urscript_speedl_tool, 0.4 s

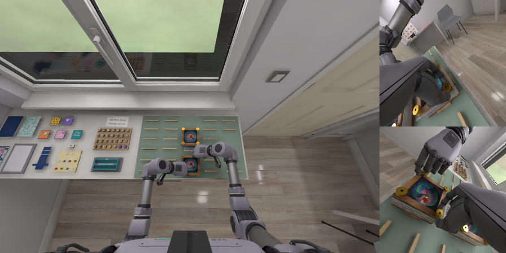R 58 848 123, -4 100 1, -100 -4 8, 12, tips 15 28 124, 22 66 125, 5 44 65, -12 42 58, -27 39 53. L -47 848 20, 4 100 -1, -100 4 9, 13, tips 15 -27 124, 22 -66 125, 5 -45 63, -12 -42 56, -28 -40 51. Base. Head 0 69. Camera 924, 0 93 36, 100 0 0

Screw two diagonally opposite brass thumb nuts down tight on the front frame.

speedl(in_tool([0.002, 0.010, -0.001, -0.02, 0.09, -1.87]), a=5) # right
rq_move(219) # right
set_thumb([0.000, -0.005, 0.000]) # right
set_index([0.000, 0.000, 0.000]) # right
set_middle([0.000, -0.003, 0.011]) # right
set_ring([0.000, -0.003, 0.013]) # right
set_little([-0.001, -0.001, 0.011]) # right
speedl(in_tool([0.002, 0.004, -0.002, -0.01, -0.06, -1.67]), a=5) # left
rq_move(217) # left
set_thumb([0.000, 0.003, 0.000]) # left
set_index([0.000, 0.000, 0.000]) # left
set_middle([0.000, 0.004, 0.017]) # left
set_ring([0.000, 0.003, 0.019]) # left
set_little([-0.001, 0.001, 0.010]) # left
set_base([0.000, 0.000, 0.000])
set_head([0.00, 0.00])
